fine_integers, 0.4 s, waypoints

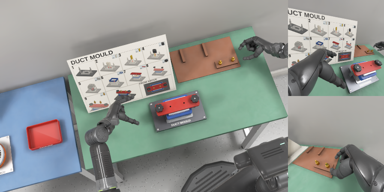R 491 -400 62, 26 73 -64, 95 -31 3, 23, tips 15 20 124, 15 73 125, 6 44 74, -10 40 66, -21 39 59. L 531 163 142, -26 -69 -67, -94 34 0, 96, tips 15 11 123, 24 -102 125, 6 -105 125, -10 -40 66, -21 -39 59. Base. Camera 27 275 1641, 33 -12 -94, -56 -82 -10
49059,-39967,6192,-19935,-14757,-9653,2292,1470,2030,12402,1493,7277,12535,620,4368,7438,-990,3996,6619,-2133,3856,5931,53063,16271,14197,13701,-19572,6031,9600,1495,1093,12342,2378,-10241,12543,601,-10522,12511,-977,-4014,6597,-2092,-3890,5949,0,0,0

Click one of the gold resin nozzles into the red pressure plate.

49153,-39682,6247,-19935,-14759,-9655,2284,1439,2029,12423,1493,7177,12535,690,4370,7457,-997,4013,6686,-2107,3846,5925,53071,16250,14196,13703,-19575,6027,9551,1500,1050,12409,2317,-10376,12463,599,-10525,12507,-983,-4010,6560,-2060,-3894,5952,1,20,2
